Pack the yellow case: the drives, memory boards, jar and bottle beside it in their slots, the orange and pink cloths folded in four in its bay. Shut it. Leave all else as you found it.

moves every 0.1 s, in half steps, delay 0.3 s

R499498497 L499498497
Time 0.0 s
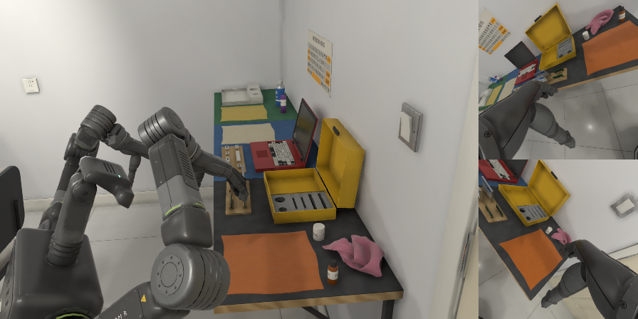C523 R478612456500600500591500542096t515488623i521606624m504606625r487607622l472604602e472602378 L426629517500600500410500457096t515512623i521394624m504394625r487393622l472396602e363620561

hold
Li501500500r500511501l500502501
Li502500500m501500500r500542494l502524507
Li502500500m502500500r502563467l506554496
Lr503550448l507560468
Ll505537455
Ll501510466
Ll500500486
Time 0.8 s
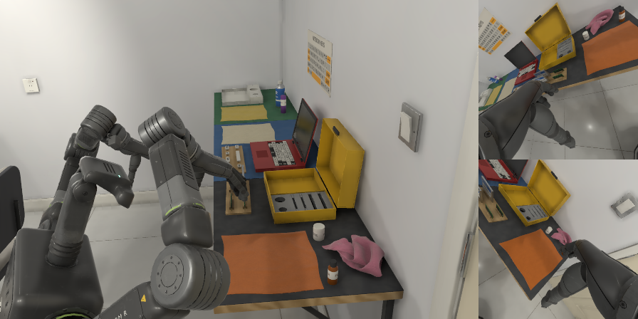C523 R478612456500600500591500542096t515488623i521606624m504606625r487607622l472604602e472602378 L426629517500600500410500457096t515512623i523395624m505394625r488439612l474425609e363620561

Lr500499495l500499494
hold
Ri501500500r500489501l500498501 Lr500500498
Ri502500500m501500500r500458494l502476507 Lr500500499
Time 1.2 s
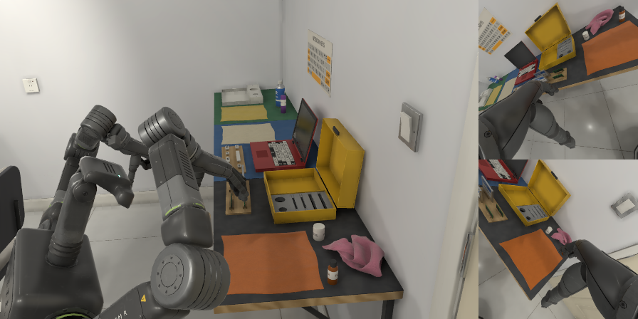C523 R478612456500600500591500542096t515488623i521606624m504606625r487607622l472604602e472602378 L426629517500600500410500457096t515512623i523394624m506394625r490461570l478462563e363620561

Ri502500500m502500500r502437467l506446496
Rm502500500r503451448l507440468
Rl505463455
Rl501490466
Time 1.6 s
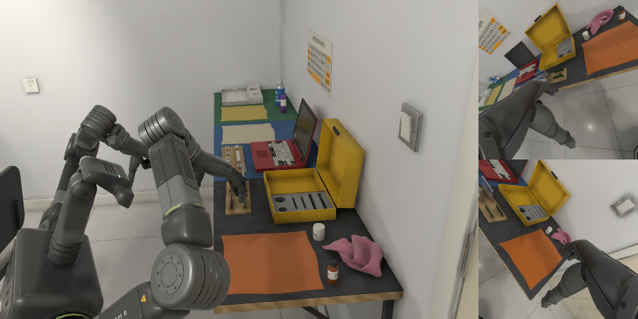C523 R478612456500600500591500542096t515488623i522605624m504606625r487589622l472597606e472602378 L426629517500600500410500457096t515512623i523394624m506394625r490460567l479461560e363620561

Rl500500486
Rr500500495l500501494
B503503499
B510510497
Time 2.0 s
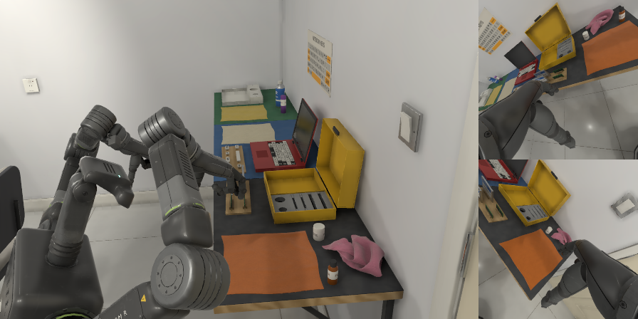C523 R478612456500600500591500542096t515488623i523606624m506606625r490540571l479538566e472602378 L426629517500600500410500457096t515512623i523394624m506394625r490460566l479461560e363620561

B520520494
B529530491
B538538488
B543544486
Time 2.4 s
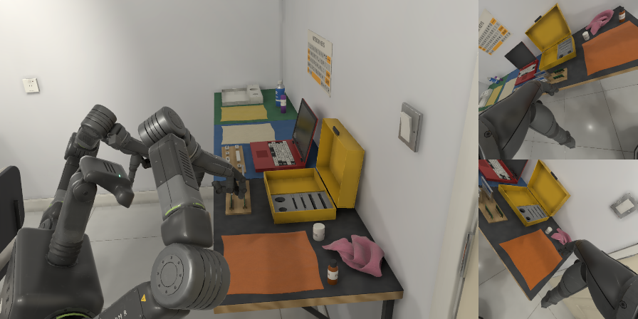C523 R478612456500600500591500542096t515488623i523606624m506606625r490540566l479539560e472602380 L427629518500600500409500458096t515512623i523394624m506394625r490460566l479461560e364620562

B546546486
B546547486
B544544486
B539539488
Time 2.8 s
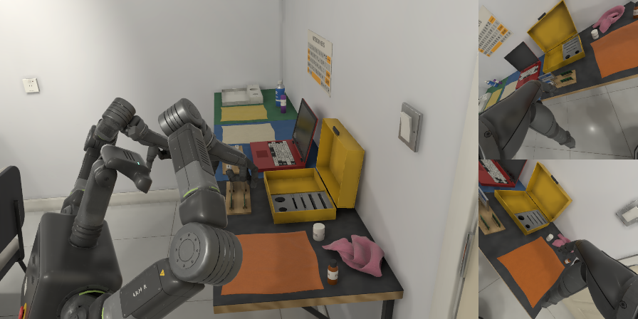C523 R487613473500600500592500539096t515488623i523606624m506606625r490540566l479539560e478603395 L437629535500600500408499460096t515512623i523394624m506394625r490460566l479461560e375620581

B533533490
B523524493
B514514495
hold
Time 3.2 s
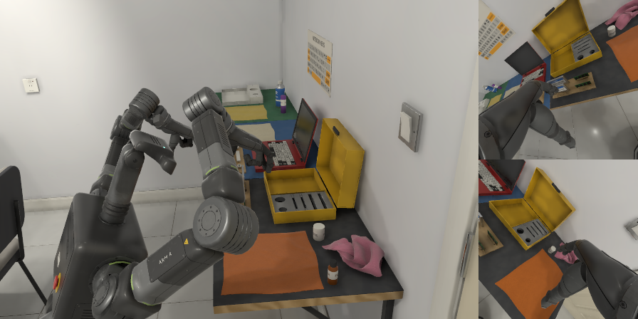C523 R497612492500600500594500535096t515488623i523606624m506606625r490540566l479539560e485602414 L450629556500600499407499464096t515512623i523394624m506394625r490460566l479461560e390620604

hold
hold
hold
hold
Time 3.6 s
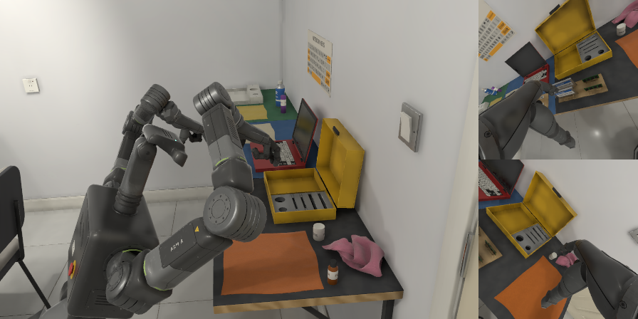C523 R502612499500600500594500534096t515488623i523606624m506606625r490540566l479539560e489602421 L455629564500600499406500466096t515512623i523394624m506394625r490460566l479461560e396619613

hold
hold
hold
hold
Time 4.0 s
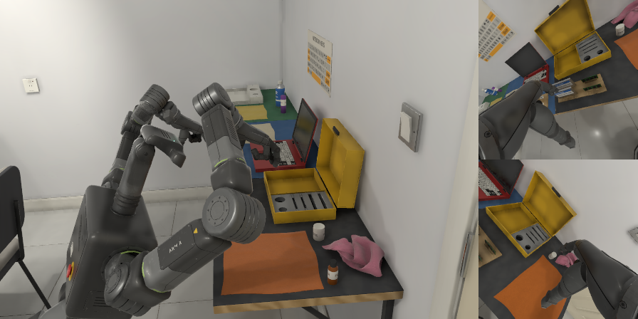C523 R502613498500600500594500534096t515488623i523606624m506606625r490540566l479539560e489602421 L455629563500600500406499465096t515512623i523394624m506394625r490460566l479461560e396620613

hold
Rt500502501i500495501m500498500 L509502495500502500500t500498501i500505501m500502500
Rt500507501i500489501m500492500 L522510489500506500500t500493501i500511501m500508500
Rt500511501i500486501m500488500 L542520480500510500500t500489501i501514501m500512500
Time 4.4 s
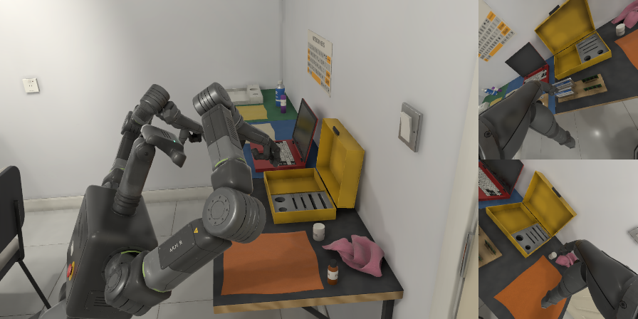C523 R502612498500600500594500534096t515488623i523606624m506606625r490540566l479539560e489602421 L455629563500600500406500465096t515512623i523394624m506394625r490460566l479461560e396620613

Rt500512501i501488500m500488500 L559530472500514500500t500488501i501512500m500512500
Rt500512500i501489500m500488500 L574538465500516500500t500488500i500511500m500512500
Rt500512500i500490500m500488500 L584542463501520498500t500488500i500511500m500512500
Rt500511500i500496500m500489500 L592548459501522498500t500488500i500511500m500512500
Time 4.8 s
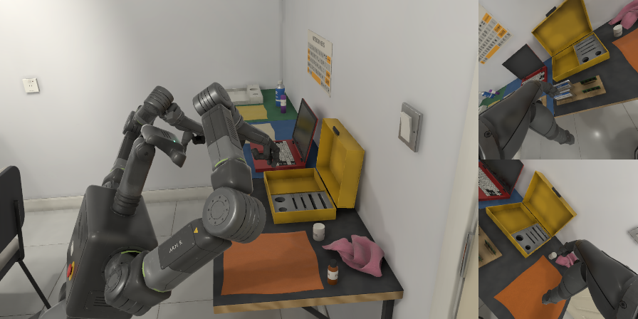C523 R502612498500600500594500534086t515495624i523594626m506599625r490540566l479539560e489602421 L459631562500600500405499469086t515505624i523406626m506402625r490460566l479461560e399620612

Rt500505500i500497500m500495500 L592550459501522498500t500488500i500512500m500512500e564510485
Rt500503500m500497500 L581554464501520498500t500490500i500512500m500512500
Rt500507499i500495499m500496499r500500499l500500499 L568554469501520498500t500491500m500512500
Rt500501500i500499500m500499500r500501500 L553556476499516497500t500490500i500506500m500507500
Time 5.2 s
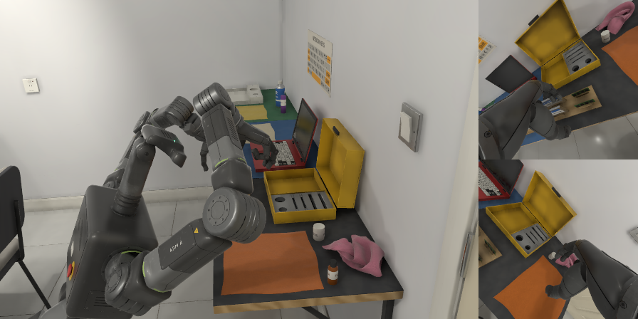C523 R502612498500600500594500534058t515510625i524582626m506583625r490540566l479539560e489602421 L476640555499600500402499481056t515490625i524420626m506417625r490460566l479461560e410622611

L540552482499514497500t500491500i500504500m500505500
L524540488501510498500t500496500m500503500
Rt500499500l501500501 L514524493500506500500t500498499i500502499
L504510495t500491497i499505498m500505498r500499498l500500498
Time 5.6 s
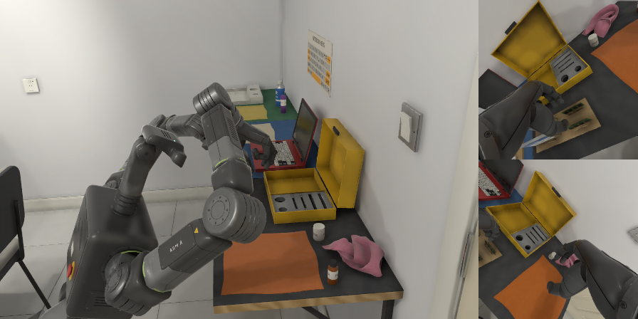C523 R502612498500600500594500534048t515516624i524579625m506579625r490540566l478539559e489602421 L490651549499600500400499495031t515478625i524432626m506431625r490460566l479461560e421625609

L501502498t500499500i500499500m501501500r500499500l501500500
Li500498501
Lm500498501r500500501l500500501
Rr500499500
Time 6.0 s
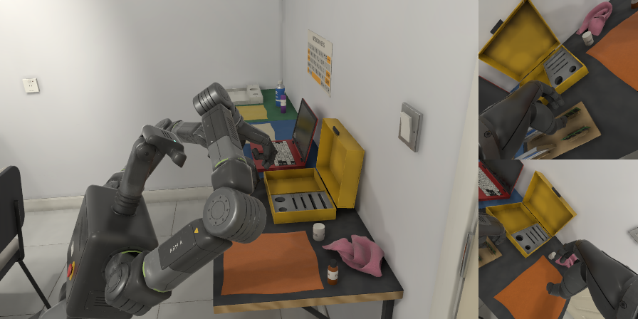C523 R502612498500600500594500534052t515513624i524580626m506580625r490541566l479539560e488602421 L494657548499600500400499499020t515471624i524437625m506435625r490460566l478461559e423628609

hold
hold
R497496497 L496494499
hold
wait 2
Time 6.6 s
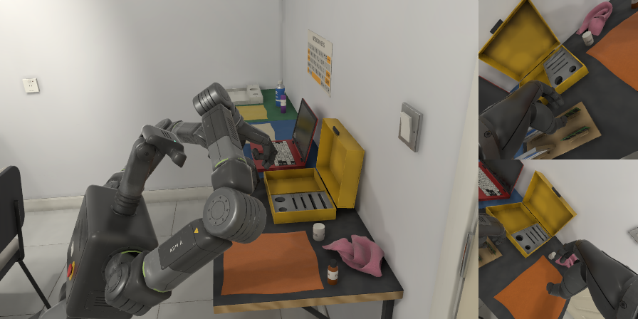C523 R502612498500600500594500534052t515513624i524580626m506580625r490540566l479539560e489602421 L494657548500600500400500499022t515472624i524435626m506435625r490459566l479461560e423629609

R498498499
hold
L499502497
L499508497501502498500
L499520497
L500532500e498512506
L500536500
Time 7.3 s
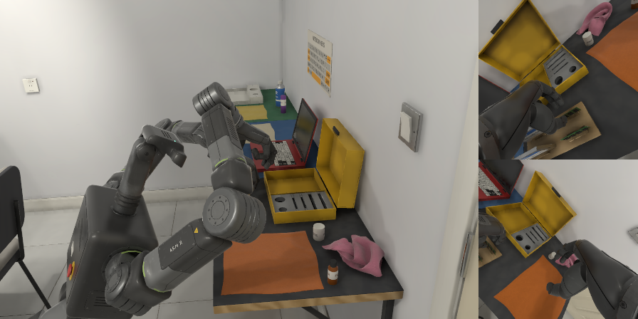C523 R502612498500600500594500534052t515513624i524580626m506580625r490540566l479539560e488602421 L494657548500600500400500499022t515472624i524435626m506435625r490459566l479461560e423628609

L498528499
L498516499
L498506499
hold
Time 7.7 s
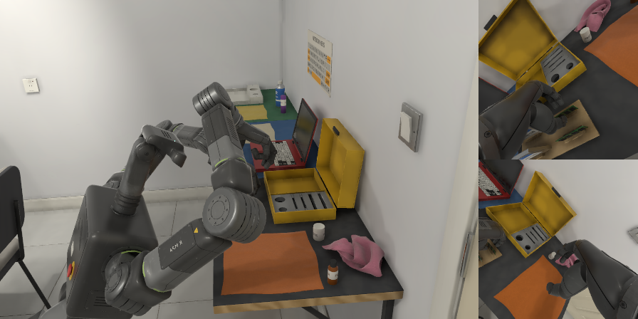C523 R502612498500600500594500534052t515513624i524580626m506580625r490540566l479539560e488602421 L494663548500600500400500500022t515472624i524435626m506435625r490459566l479461560e423630610

hold
L499498497t500494500i500506500m500505500
hold
Li500506500m500505500
Lt500495500i500506500m500505500
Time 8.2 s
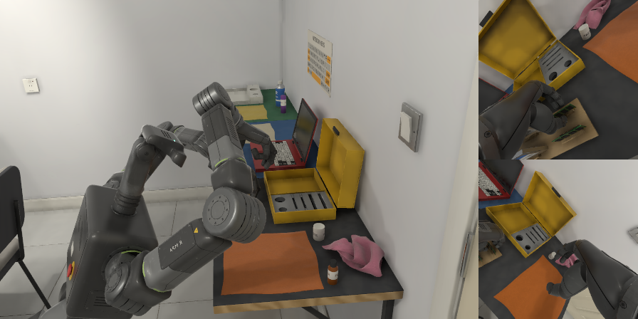C523 R501612498500600500594500534052t515513624i524580626m506580625r490540566l479539560e488602421 L494665548500600500400500500022t515472624i524435626m506435625r490459566l479461560e423632610

Li500506500m500505500
Lt500496500i500507500m500505500
Lt500495500i500506500m500506500
Lt500497500i500503499m500505500
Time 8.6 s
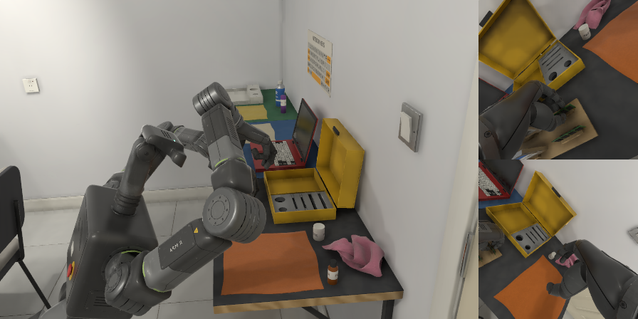C523 R502612498500600500594500534052t515513624i524580626m506580625r490540566l479539560e488602421 L494665548500600500400500500009t515465624i524442626m506441626r490459566l479461560e423632610

Lt500495498i499504498m500501499r500500499l500500499
Lt501489495i498505497m500503497r500500497l501500497
Lt502483493i498505497m500504496
L498498499500502500500t502484494i499505497r500500497l501499497
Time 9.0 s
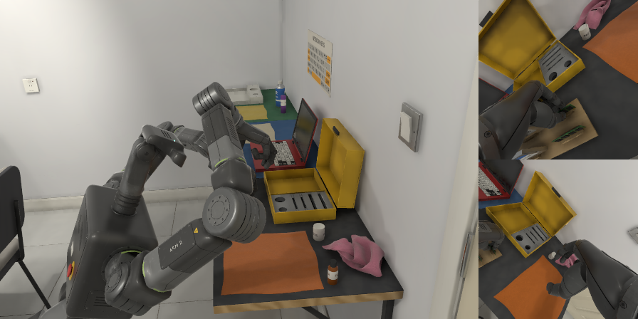C523 R501612498500600500594500534052t515513624i524580626m506580625r490540566l479539560e488602421 L494665548500600500400500500001t515463625i524448626m506447626r490459566l479461560e423632610

L498494499m500503499r500500497l501500497
L498490499t502485495i499505497l500500498
L498482499r500500497l500500498
L498472499
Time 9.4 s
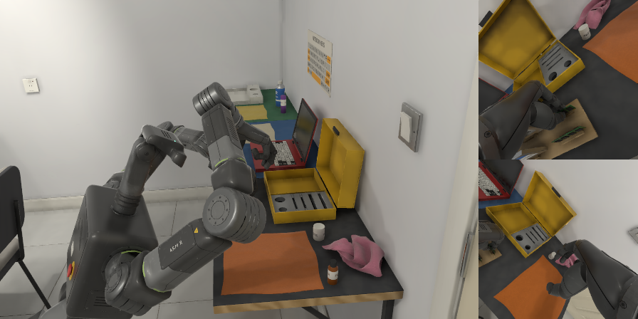C523 R502612498500600500594500534052t515513624i524580626m506580625r490540566l479539560e488602421 L494665547500600500400500500000t515463624i523449626m506448624r490460563l479461557e423632610

L501464498r500500497l500499498
L506456496
L520456493498498499500i499503498m499504497r499499498l500499498
L539462488
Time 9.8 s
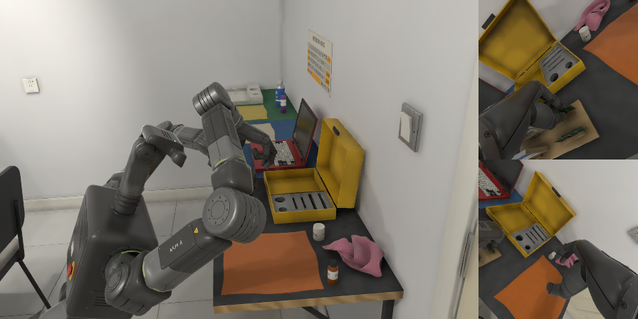C523 R502612498500600500594500534052t515513624i524580626m506580625r490540566l479539560e488602421 L494663548500600500400500501000t515463624i524450626m507448625r491460560l479460554e423631610

L560474485496498500500e542486470
L579484480496498500500t504485495i499503498r500499499l500499499e554488462
L588492479494498500500e557498460
L590496476494498498500e563504456
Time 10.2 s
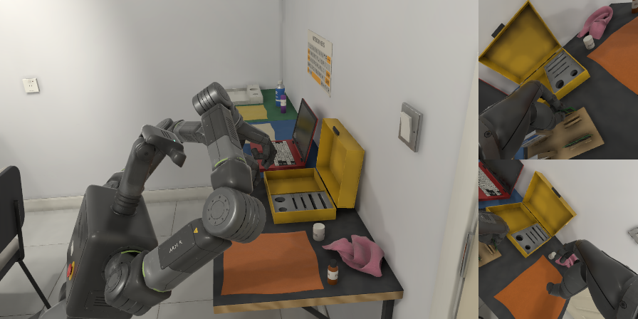C523 R501612498500600500594500534052t515513624i524580626m506580625r490540566l479539560e488602421 L498655547501600499400501500000t514462624i523450625m506446624r490459557l478459552e426628607

L591500478494496498500i499503498r500498499e562506454
L593496477494496498500e561500445
L591500478494496500500
L584502478494498498500
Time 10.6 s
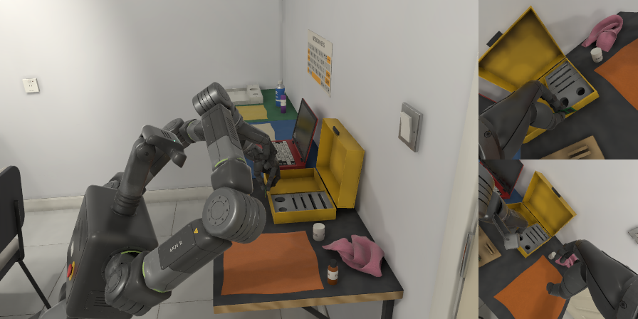C523 R502612498500600500594500534052t515513624i524580626m506580625r490540566l479539560e489602421 L515653543500600495400500499000t514462624i523450625m506446624r490458556l478458551e437626599

L572502482496498499500
L555504486496498499500
L535506493
L514508497
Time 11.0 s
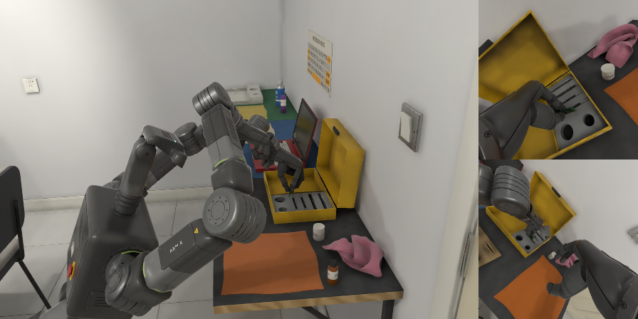C523 R502612498500600500594500534052t515513624i524580626m506580625r490540566l479539560e488602421 L533653539500600491400500497000t514462624i523450625m506446624r490457556l478458551e448627589

L503506499
L498506499
hold
L497500501
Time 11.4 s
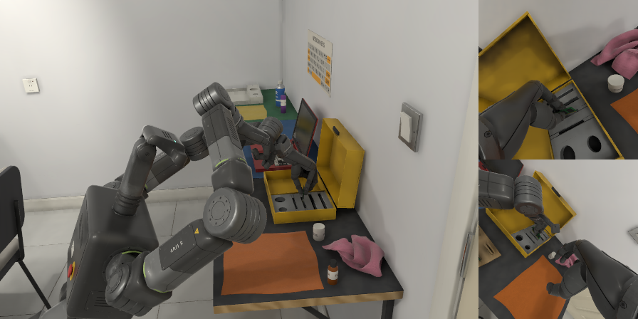C523 R502612498500600500594500534052t515513624i524580626m506580625r490540566l479539560e488602421 L542655537500599490400500496000t514462624i523450625m506446624r490457556l478458551e453628583

hold
hold
hold
L497500501499492497500t505485494m500504498
L497504501498478495500
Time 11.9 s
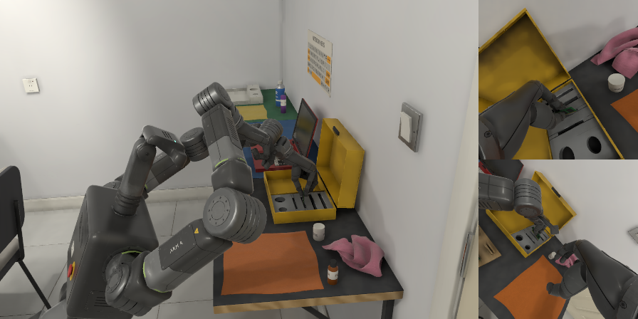C523 R502612498500600500594500534052t515513624i524580626m506580625r490540566l479539560e488602421 L542656537501599490400500496000t514462624i523450625m506446624r490457556l478458551e453629583

L496508500497466492500e495492502
L496510500499470493500e496488499
L496510500e498494499
L497508501e502506501
L498508506
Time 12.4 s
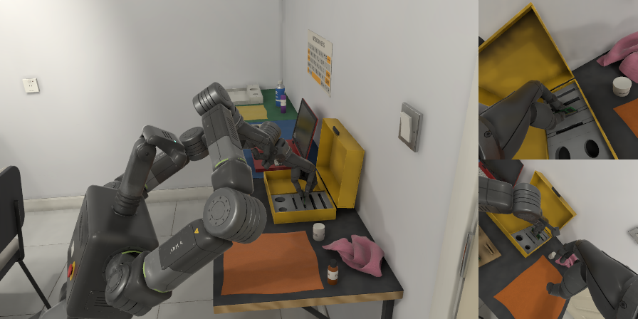C523 R502612498500600500594500534052t515513624i524580626m506580625r490540566l479539560e488602421 L542657537505599489401503483000t515462624i523450625m507446624r490457556l478458551e453628584

L498510506502500501500
L499498497500500500500t501492498i499504498m499503499
Li499505497
Lt502491497i499505497m500504499
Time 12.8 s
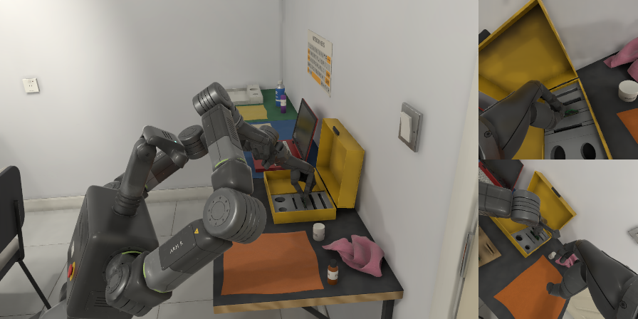C523 R501612498500600500594500534052t515513624i524580626m506580625r490540566l479539560e488602421 L542658537508599489403505476000t516457622i523451625m506448623r490457556l478458551e452628584

Lt502490497
Li499505498
Lm499504498
Lt502489496i498506498m499505498
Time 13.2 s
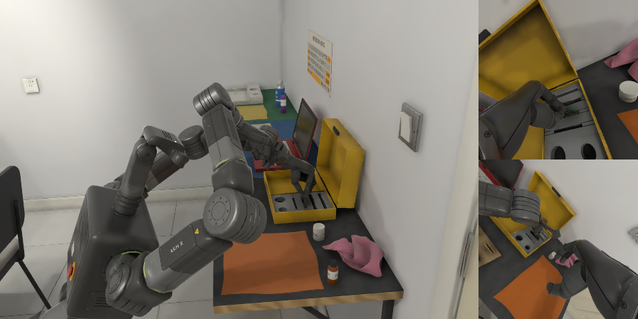C523 R502612498500600500594500534052t515513624i524580626m506580625r490540566l479539560e489602421 L542658537508599489403505476000t514457623i523452625m506449624r490457556l478458551e452628584

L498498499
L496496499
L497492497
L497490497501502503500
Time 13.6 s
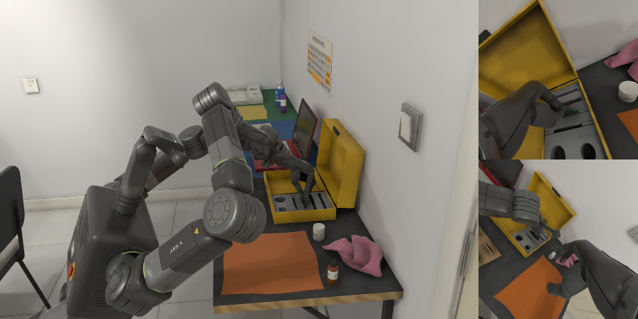C523 R502612498500600500594500534052t515513624i524580626m506580625r490540566l479539560e488602421 L542658537508599489403505476000t514457623i523452625m506449624r490457556l478458551e452628584

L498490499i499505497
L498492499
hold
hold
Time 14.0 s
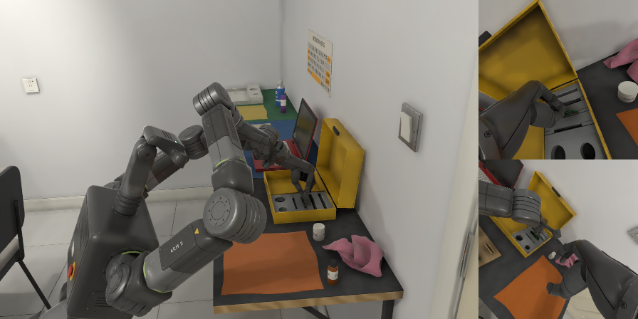C523 R502612498500600500594500534052t515513624i524580626m506580625r490540566l479539560e488602421 L542657537507599489403504476000t514457623i523451625m506450624r490457556l478458551e452627584

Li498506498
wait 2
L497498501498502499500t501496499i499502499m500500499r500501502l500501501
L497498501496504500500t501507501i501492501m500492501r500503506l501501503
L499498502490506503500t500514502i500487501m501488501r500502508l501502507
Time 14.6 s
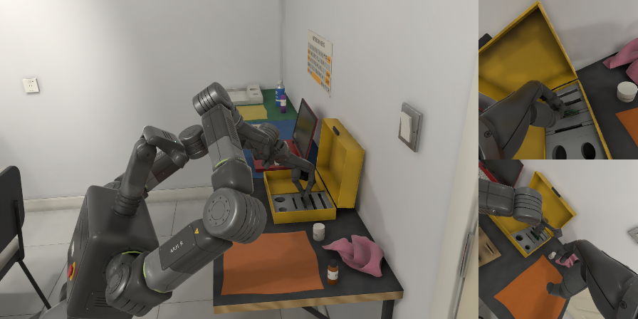C523 R502612498500600500594500534052t515513624i524580626m506580625r490540566l479539560e488602421 L542656537506599490403504477000t515455623i524450625m506449624r490457556l478458551e452627583

L499498502488508504500t500515502i500489500m501489501r500501507l500501504
L499496502488508504500i499492500
L499498504490508504500i499497499r500500502l500500502
L499502502490508504500t500501500
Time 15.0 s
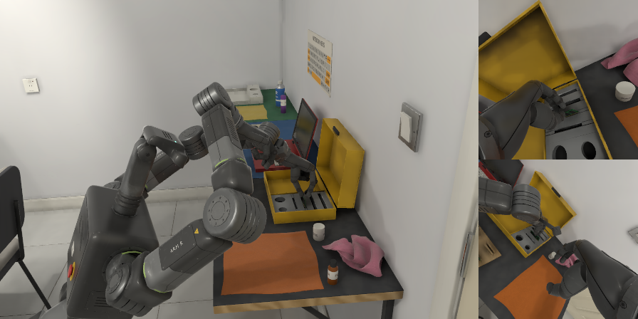C523 R502612498500600500594500534052t515513624i524580626m506580625r490540566l479539560e488602421 L542657537505599485402502480009t515465624i524441626m506440625r490459563l479460556e452628584

L499506502490506504500
L499514502493504501500r500501501l500500501
L497522501
L497522501
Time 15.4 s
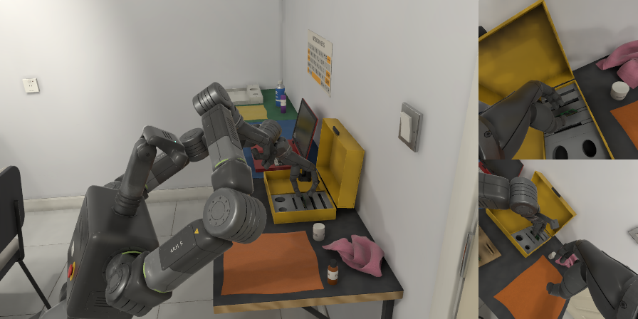C523 R502612498500600500594500534052t515513624i524580626m506580625r490540566l479539560e488602421 L542657537501597478401498485020t515471625i523436625m507436625r490459565l478460558e452630585

L497516501l501501501
hold
hold
L498498499
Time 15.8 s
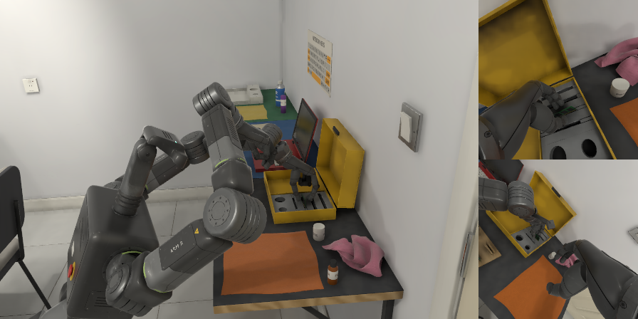C523 R502612498500600500594500534052t515513624i524580626m506580625r490540566l479539560e488602421 L542661537500597475401497486020t515471625i523436625m507436625r490460566l478460559e452634587

Lt500494500i500504500m500505500
hold
Lt500494500i500504500m500505500
Lt500494500i500504500m500505500
Lt500495500i500504500m500505500
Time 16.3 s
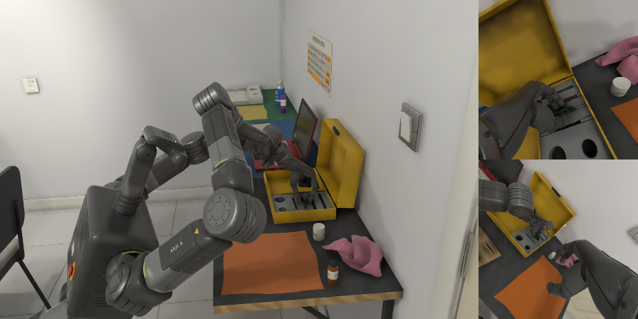C523 R502612498500600500594500534052t515513624i524580626m506580625r490540566l479539560e488602421 L542662537500597475401497486015t515468625i523438625m507438625r490460566l479461560e452634587

Lt500495500i500504500m500506500
Lt500495499i500504500m499506499
Lt500498499i500504500m499500499
Li500505500
